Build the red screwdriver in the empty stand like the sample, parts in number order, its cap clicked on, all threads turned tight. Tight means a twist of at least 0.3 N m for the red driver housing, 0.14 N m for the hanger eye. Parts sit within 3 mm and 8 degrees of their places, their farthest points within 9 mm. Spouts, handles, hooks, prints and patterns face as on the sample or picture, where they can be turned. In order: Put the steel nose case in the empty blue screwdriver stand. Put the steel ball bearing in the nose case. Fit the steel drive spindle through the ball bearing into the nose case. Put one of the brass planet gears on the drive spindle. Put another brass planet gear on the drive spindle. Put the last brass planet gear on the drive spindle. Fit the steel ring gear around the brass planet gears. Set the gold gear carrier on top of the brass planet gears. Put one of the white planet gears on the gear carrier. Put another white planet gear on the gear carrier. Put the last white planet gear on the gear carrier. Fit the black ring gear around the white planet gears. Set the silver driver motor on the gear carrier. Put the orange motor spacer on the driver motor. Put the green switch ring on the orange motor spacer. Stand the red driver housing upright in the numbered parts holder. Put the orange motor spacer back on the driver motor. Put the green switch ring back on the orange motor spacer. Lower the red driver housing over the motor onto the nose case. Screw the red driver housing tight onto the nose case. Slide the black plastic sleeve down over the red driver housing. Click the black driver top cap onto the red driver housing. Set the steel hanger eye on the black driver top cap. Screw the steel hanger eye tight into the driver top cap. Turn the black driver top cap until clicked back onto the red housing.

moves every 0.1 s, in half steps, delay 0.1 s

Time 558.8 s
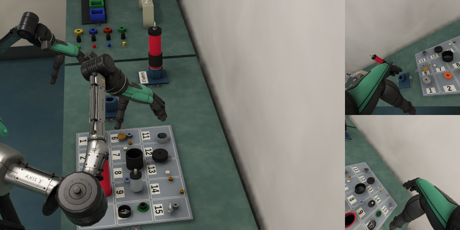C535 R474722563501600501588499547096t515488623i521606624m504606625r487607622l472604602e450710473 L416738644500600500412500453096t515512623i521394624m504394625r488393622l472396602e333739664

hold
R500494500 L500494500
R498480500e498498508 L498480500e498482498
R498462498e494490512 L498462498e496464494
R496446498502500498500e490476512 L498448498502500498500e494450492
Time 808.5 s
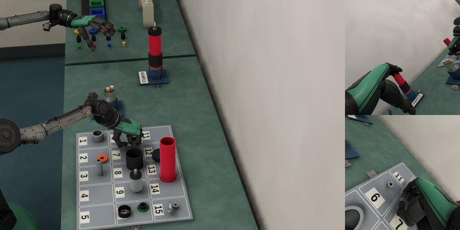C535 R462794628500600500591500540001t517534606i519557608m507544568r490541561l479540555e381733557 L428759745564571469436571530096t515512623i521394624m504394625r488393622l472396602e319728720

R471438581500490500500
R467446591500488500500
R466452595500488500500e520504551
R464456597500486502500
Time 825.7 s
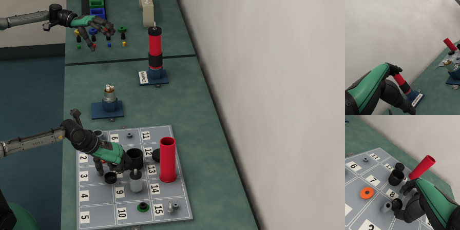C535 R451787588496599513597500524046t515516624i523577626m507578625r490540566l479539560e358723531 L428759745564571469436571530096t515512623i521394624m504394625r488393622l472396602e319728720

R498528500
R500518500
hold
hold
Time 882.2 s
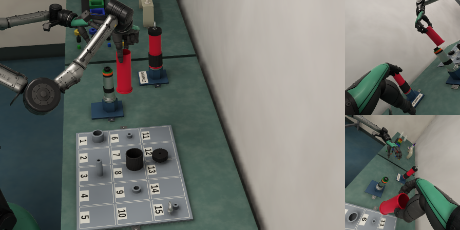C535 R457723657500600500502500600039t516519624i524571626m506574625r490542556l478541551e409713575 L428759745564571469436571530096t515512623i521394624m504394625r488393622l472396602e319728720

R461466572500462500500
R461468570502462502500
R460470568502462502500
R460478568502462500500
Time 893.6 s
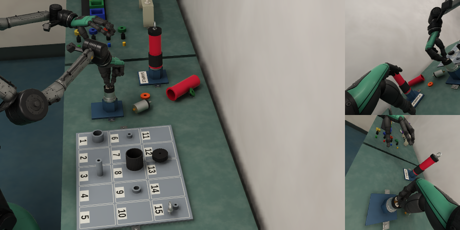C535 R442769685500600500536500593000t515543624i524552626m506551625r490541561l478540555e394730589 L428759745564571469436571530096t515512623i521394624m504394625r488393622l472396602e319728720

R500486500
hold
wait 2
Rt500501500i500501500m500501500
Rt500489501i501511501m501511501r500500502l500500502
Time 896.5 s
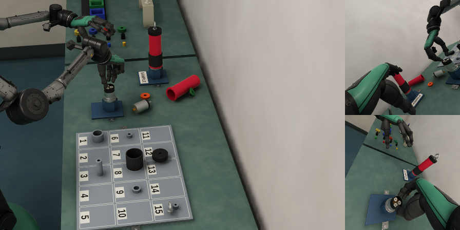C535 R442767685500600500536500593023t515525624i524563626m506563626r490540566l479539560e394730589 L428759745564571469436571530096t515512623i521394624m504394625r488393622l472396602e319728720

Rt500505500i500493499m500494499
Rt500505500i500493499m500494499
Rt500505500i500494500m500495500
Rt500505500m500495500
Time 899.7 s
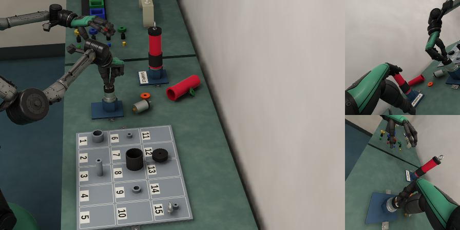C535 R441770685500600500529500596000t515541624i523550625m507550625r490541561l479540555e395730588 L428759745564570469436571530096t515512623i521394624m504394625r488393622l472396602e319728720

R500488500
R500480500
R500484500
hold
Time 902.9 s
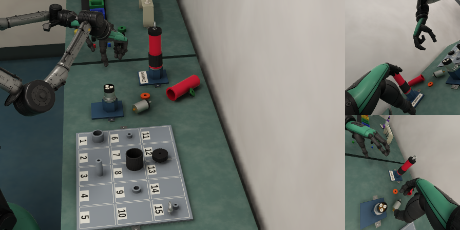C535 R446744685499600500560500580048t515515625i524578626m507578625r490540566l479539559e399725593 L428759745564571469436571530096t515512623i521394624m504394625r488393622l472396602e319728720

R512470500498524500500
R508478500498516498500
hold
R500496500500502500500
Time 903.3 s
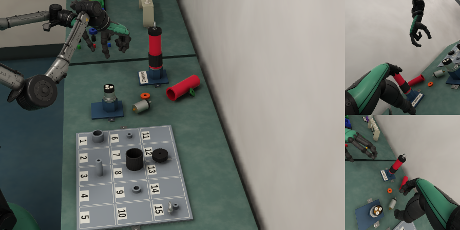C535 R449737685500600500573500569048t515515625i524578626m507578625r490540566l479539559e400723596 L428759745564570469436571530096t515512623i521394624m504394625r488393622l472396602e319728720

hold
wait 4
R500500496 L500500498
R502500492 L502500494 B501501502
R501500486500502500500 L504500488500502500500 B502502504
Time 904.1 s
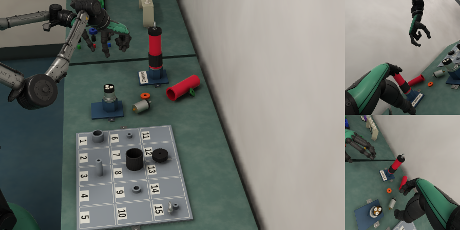C535 R449737685500600500573500568048t515515625i524578626m507578625r490540566l479539559e400723596 L428759745564570469436571530096t515512623i521394624m504394625r488393622l472396602e319728720

R501500482 L507498482 B503503506
R503500476500504500500 L509498478500504500500 B504504507
R503500470500504500500 L511500472500504500500 B505505510
R505500462500506500500 L513498468500504500500 B506505512
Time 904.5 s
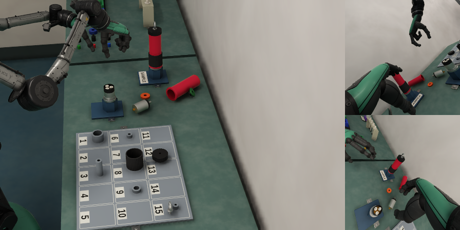C535 R449737685500600500573500568048t515515625i524578626m507578625r490540566l479539559e401724596 L428759744564571469436571530096t515512623i521394624m504394625r488393622l472396602e318729720

R504500458500506500500 L515500461500506500500 B507506514
R504498452500506500500 L518498455500506500500 B508507515
R504500446498506500500 L520498451500506500500 B509508516
R506500442498506500500e500502450 L520498449500508500500 B509509518
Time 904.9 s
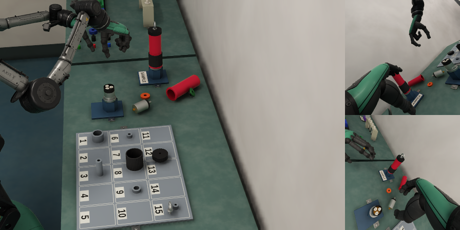C535 R449737685500600501574500568048t515515625i524578626m507578625r490540566l479539559e403726596 L428759744564571469436571530096t515512623i521394624m504394625r488393622l472396602e317730721

R506500438498508500500 L522498443500508498500 B510510520
R506498434500508500500 L522498439500508498500 B511510521
R505498430500508502500 L524500437500508500500 B512510522
R507500428500508502500 L526498435500510500500 B512511523
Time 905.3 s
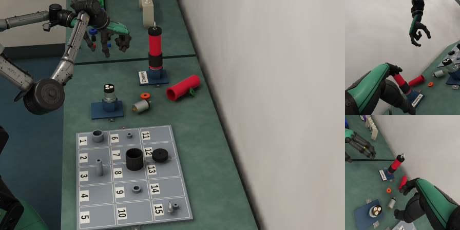C535 R449737685500600500574500568048t515515625i524578626m507578625r490540566l479539559e406726596 L428759744564570469436571530096t515512623i521394624m504394625r488393622l472396602e316731723

R509500424500510500500 L527498431500510500500 B512512524
R507500424498510500500 L525498429500510500500 B512512524
R505498422498510500500 L525498427500510500500 B512512524
R505498420498510500500 L527498427500510500500 B513512525
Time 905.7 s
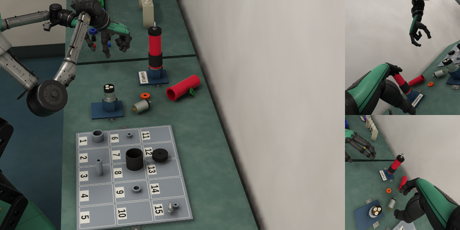C535 R449737685500600501574500568048t515515625i524578626m507578625r490540566l479539559e408727595 L428759745564571469436571530096t515512623i521394624m504394625r488393622l472396602e314733725

R507500418500510500500 L529498427500510500500e513502483 B513512525
R509500420500510500500 L529498427500510500500 B513512526
R507500422500510502500 L527498427500510500500 B513512525
R505498422498510502500 L525496427500510498500 B513512525
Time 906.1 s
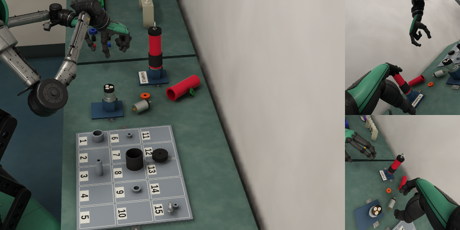C535 R449737685500600501574499568048t515515625i524578626m507578625r490540566l479539559e408726594 L428760744564571469436570530096t515512623i521394624m504394625r488393622l472396602e313733728

R505500424498510500500 L525498431500510498500 B513512524
R507500426498510500500 L526500433500510500500 B512512524
R507500428500508500500 L524498435500508500500 B512511523
R505498430500508500500 L524498437500508500500 B511510522
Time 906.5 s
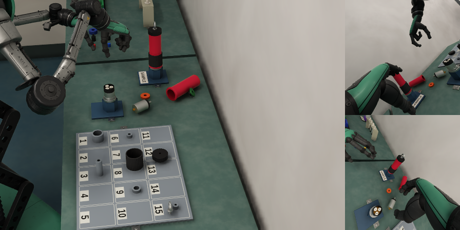C535 R449737685500600501574500568048t515515625i524578626m507578625r490540566l479539559e407724594 L428759745564571469436571530096t515512623i521394624m504394625r488393622l472396602e312734730

R506498434498508500500 L522498439500508500500 B511510520
R506500438498508500500 L522498443500508500500 B510510519
R506500444498508500500 L520498447500508500500 B509509518
R504498450500506500500 L518498453500506500500 B508508517
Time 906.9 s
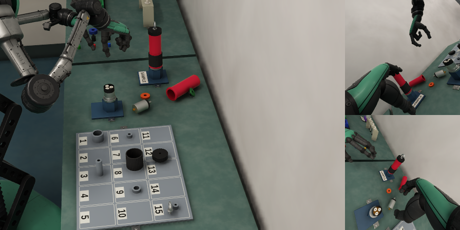C535 R449737685500600500574500568048t515515625i524578626m507578625r490540566l479539559e402724597 L428759745564571469436571530096t515512623i521394624m504394625r488393622l472396602e311734732

R504498452500506500500 L516498457500506500500 B508507515
R504500456 L515498461500506500500 B507506513
R505500464498504500500 L513498468 B506505512
R503500470498504500500 L511500472500504500500 B505505510
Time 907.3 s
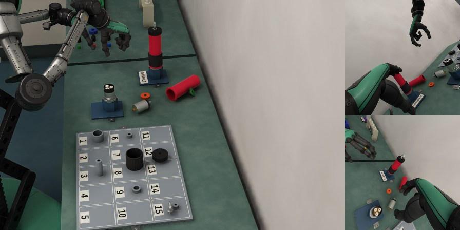C535 R449737685500600501573500568048t515515625i524578626m507578625r490540566l479539559e397725600 L428759745564571469436571530096t515512623i521394624m504394625r488393622l472396602e310734733

R501500476500504500500 L507500478 B504504508
R501500482 L505498484 B503503505
R502498490 L504498490 B502502504
R500500494 L502498494500502500500
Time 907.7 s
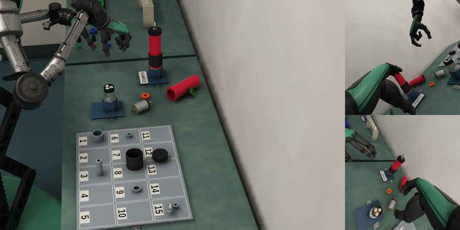C535 R449737686500600500573500568048t515515625i524578626m507578625r490540566l479539559e394726602 L428759745564571470436571530096t515512623i521394624m504394625r488393622l472396602e309734734

R500500498 L502500498
hold
hold
hold
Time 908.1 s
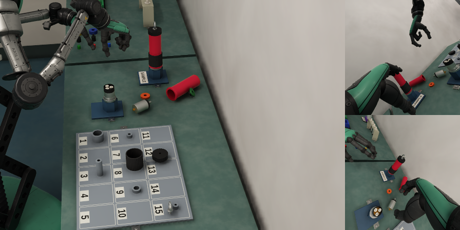C535 R449737686500600500573500568048t515515625i524578626m507578625r490540566l479539559e394726602 L428759745564571469436571530096t515512623i521394624m504394625r488393622l472396602e310734734

hold
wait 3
R508504504502508500500t500495500i500505500m500505501
R518510507502516500500t500492500i500508500m500508501
R530516511504524498500m500507500
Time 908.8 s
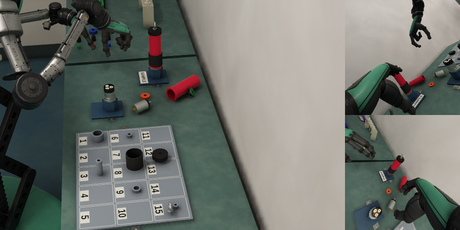C535 R450738686500600501576500566053t515513625i524581626m507581626r490540566l479539559e394726603 L428759745564571469436571530096t515512623i521394624m504394625r488393622l472396602e310734734

R539520515506532498500
R543522516508536500500
R545524516506538500500
R545524516506538500500
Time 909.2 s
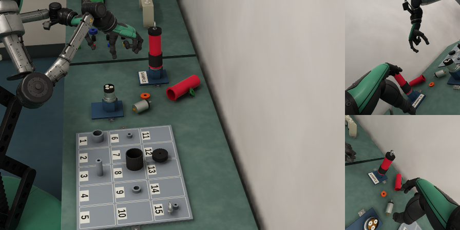C535 R458742689501600505588497547064t515508625i524586626m507586625r490540566l479539559e396728607 L428759745564571469436571530096t515512623i521394624m504394625r488393622l472396602e310734734

R545524516508538500500
R545522516508538500500
R545522516506538500500
R545522516506538500500
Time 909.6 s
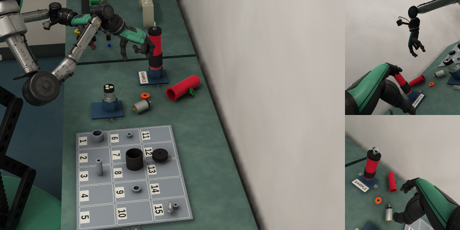C535 R467747693502600510598496521064t515508625i524586626m507586625r490540566l479539559e399731614 L428759745564571469436571530096t515512623i521394624m504394625r488393622l472396602e310734734

R545524516508538500500
R547524516508538502500
R547524516508538502500
R545522516508538504500
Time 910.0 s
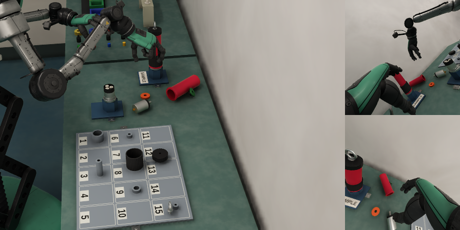C535 R477752696504599514600497494064t515508625i524586626m507586625r490540566l479539559e402734624 L428759745564571469436571530096t515512623i521394624m504394625r488393622l472396602e310734734

R545524514508538504500e518502549
R545522514508538504500
R545524516508538504500
R545524516508538504500
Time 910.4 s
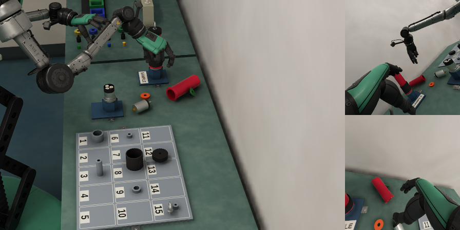C535 R486757700505598519595501468064t515508625i524586626m507586625r490540566l479539559e406735635 L428759745564571469436571530096t515512623i521394624m504394625r488393622l472396602e310734734

R545526516508536504500
R545534514508536504500
R543546514508534506500
R538564513508530506500
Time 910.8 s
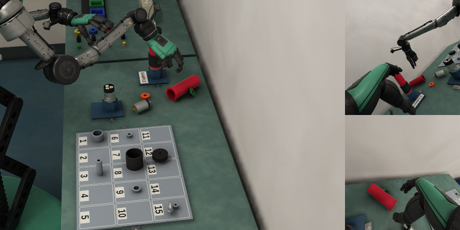C535 R495763703507597523583508445064t515508625i524586626m507586625r490540566l479539559e409734647 L428759745564571469436571530096t515512623i521394624m504394625r488393622l472396602e310734734

R530576511506524504500
R516570505504516502500
R506550502
R500524500
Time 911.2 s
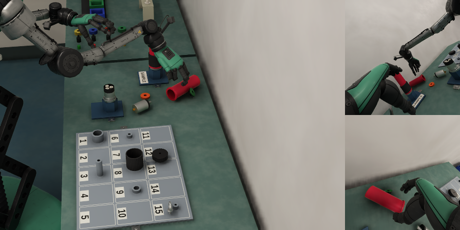C535 R501777705507596526574513433064t515508625i524586626m507586625r490540566l479539559e411732656 L428759745564571469436571530096t515512623i521394624m504394625r488393622l472396602e310734734

hold
R500500498
hold
hold
hold
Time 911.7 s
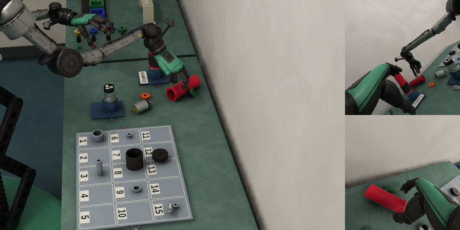C535 R501779705507596526574512434064t515508625i524586626m507586625r490540566l479539559e410732657 L428759745564571469436571530096t515512623i521394624m504394625r488393622l472396602e310734734

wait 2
R498516502
R498534504
R498546504
R500544502
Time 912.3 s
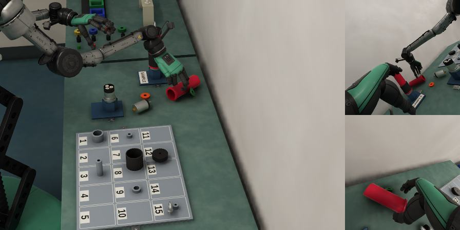C535 R501783706507596526574512434064t515508625i524586626m507586625r490540566l479539559e410732657 L428759745564571469436571530096t515512623i521394624m504394625r488393622l472396602e310734734

R500538500
R500528500
R498516500
hold
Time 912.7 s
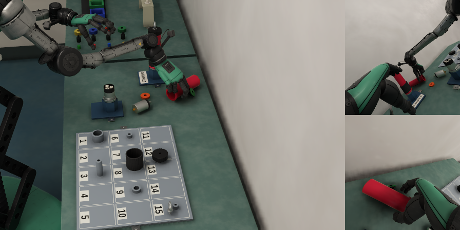C535 R501791706507596526574512434064t515508625i524586626m507586625r490540566l479539559e410732659 L428759745564571469436571530096t515512623i521394624m504394625r488393622l472396602e310734734

hold
hold
Rt500506500i500496500m500495500
hold
Rm500495500
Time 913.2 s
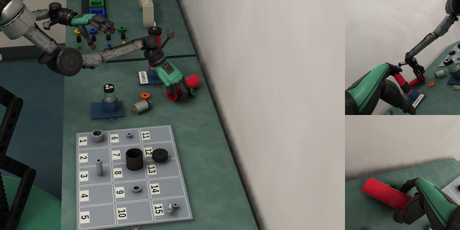C535 R500791706507596526574512434061t515509625i524585626m507585625r490540566l479539559e410732659 L428759745564571469436571530096t515512623i521394624m504394625r488393622l472396602e310734734

Rt500504500i500496500m500495500
Rt500504500i500496500m500495500
Ri500495500m500495500
Rt500504500i500495500m500495500
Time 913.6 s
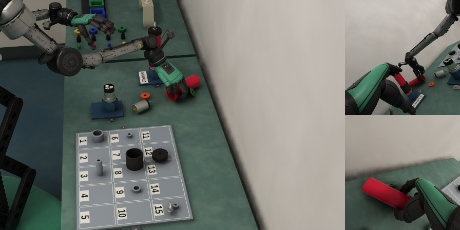C535 R500791706507596526574512434049t515515625i524580626m507578625r490540566l479539559e410732659 L428759745564571469436571530096t515512623i521394624m504394625r488393622l472396602e310734734

Rt500504500i500494500m500495500
Rt500499500i500494500m499500500
Rt500506499i500497499m499497499
Rt502520496i499492498m500491497r500500498l500500498
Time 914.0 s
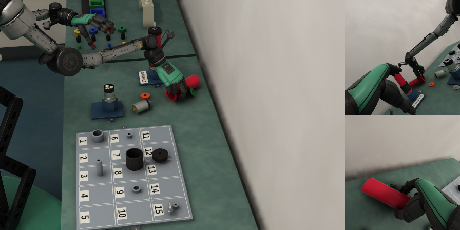C535 R500791706507596526574512434044t515516625i524574626m507575626r490540566l479539559e410732659 L428759745564571469436571530096t515512623i521394624m504394625r488393622l472396602e310734734

Rt503533491i498486496m500486495r500500497
Rt503535490i498483496m500484495r500500497l501500497
Rt503535490i498482496m499483495r500500497
Rr500500497l501500498
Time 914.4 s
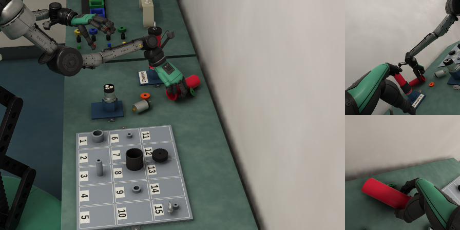C535 R500791706507596526574512434040t515519624i523574625m507574625r490540563l479539557e410732659 L428759745564571469436571530096t515512623i521394624m504394625r488393622l472396602e310734734

Rr500500497l500500498
Rt504534489r500500497l500500498
hold
Rm500483494r500501498l500501498
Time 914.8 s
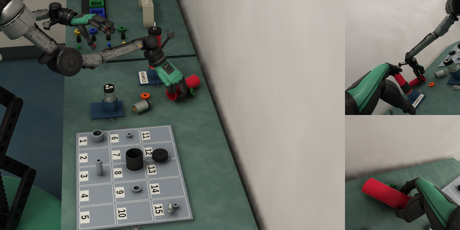C535 R501791706507596526574512434040t515519624i523574625m506574625r491540560l479539554e410732659 L428759745564571469436571530096t515512623i521394624m504394625r488393622l472396602e310734734

hold
hold
R496496500r499501498l500501499
R492494502
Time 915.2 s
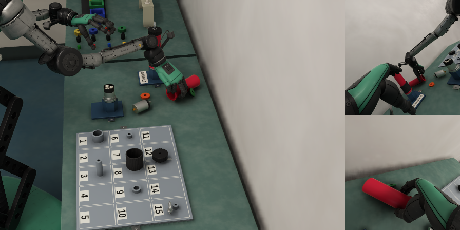C535 R500791706507596526574512434040t515519624i523574625m506574625r491541558l479540552e410732659 L428759745564571469436571530096t515512623i521394624m504394625r488393622l472396602e310734734

R488490500
R486484497t503534489r500502499l500501499
R486480491
R485478487
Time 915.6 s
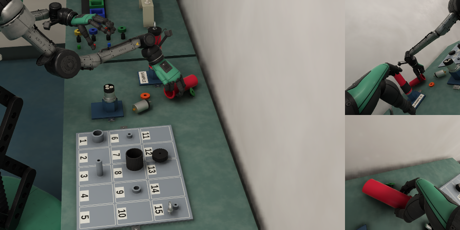C535 R498789706507596526574512434040t515519624i523574626m506574625r490542556l478542551e408734657 L428759745564571469436571530096t515512623i521394624m504394625r488393622l472396602e310734734

R487474486e495508474
R487472484
R487470486
R487470484
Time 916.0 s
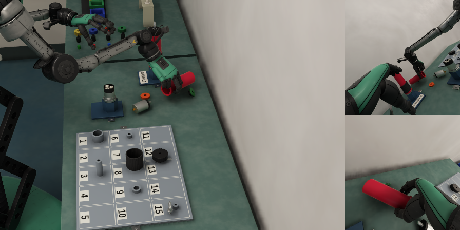C535 R495784703508596526574512433040t515519624i523574626m506574625r490543556l478542551e407735653 L428759745564571469436571530096t515512623i521394624m504394625r488393622l472396602e310734734

R489470486
R492474488
R494484494
hold
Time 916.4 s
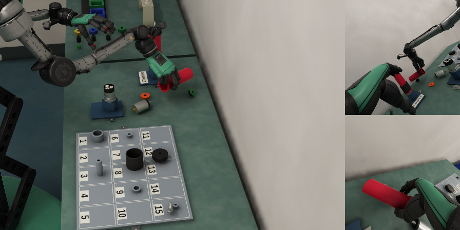C535 R493779700508596526574512433040t515519624i523574626m506574625r490543556l478542551e405737649 L428759745564571469436571530096t515512623i521394624m504394625r488393622l472396602e310734734

hold
hold
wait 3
R497484486500498498500t502533489
R493470470500496498500
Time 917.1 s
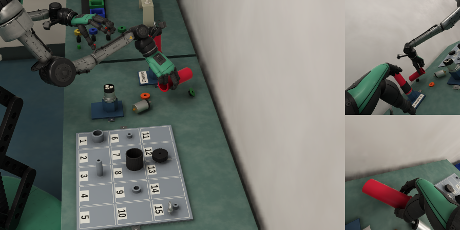C535 R493778700507596526574512434040t515519624i523574626m506574625r490543556l478542551e405737649 L428759745564571469436571530096t515512623i521394624m504394625r488393622l472396602e310734734

R484468445500492500500
R475480425502490500500
R473490411502490500500
R473498409502488500500
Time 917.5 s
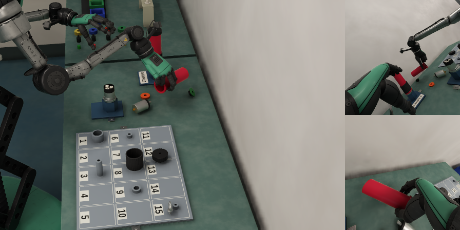C535 R490773688507596527577512438040t515519624i523574625m506574625r490543556l478542551e401738639 L428759745564571469436571530096t515512623i521394624m504394625r488393622l472396602e310734734

R473502411502488500500e457498418
R473506411502488500500e453492422
R475508411500490500500e451490428
R475508411500490498500
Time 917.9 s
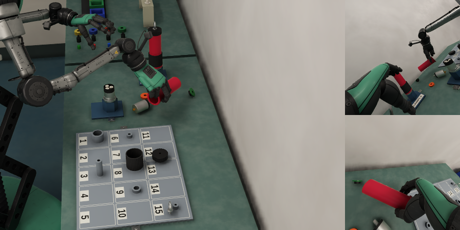C535 R484774669505596529582512445040t515519624i523574625m506574625r490543556l478542551e392738623 L428759745564571469436571530096t515512623i521394624m504394625r488393622l472396602e310734734

R473510411502490498500
R473510411502488500500
R473514411502488500500
R475518413502490500500
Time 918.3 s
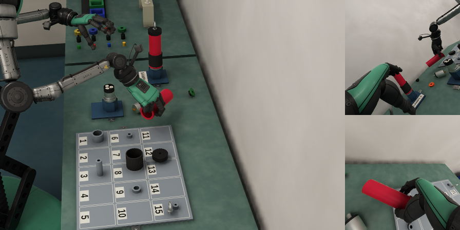C535 R479776651503595530587512451040t515519624i523574625m506574625r490543556l478542551e381736610 L428759745564571469436571530096t515512623i521394624m504394625r488393622l472396602e310734734

R477530417502490500500e450476458
R479538425502492498500e459476464
R484544449500494498500
R491540476
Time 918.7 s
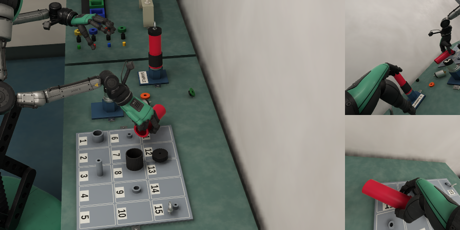C535 R474782634502595531590512457040t515519624i523574625m506574625r490543556l478542551e371731601 L428759745564571469436571530096t515512623i521394624m504394625r488393622l472396602e310734734

R498526496
hold
hold
hold
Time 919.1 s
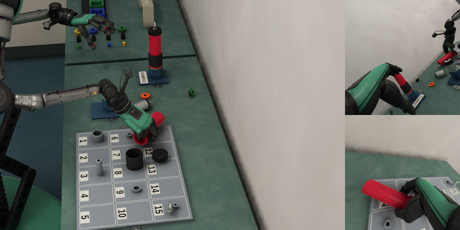C535 R473787633502595531590512458040t515519624i523574625m506574625r490543556l478542551e369731601 L428759745564571469436571530096t515512623i521394624m504394625r488393622l472396602e310734734

hold
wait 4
R500502498502500500500
R502506496
R502510494504500498500
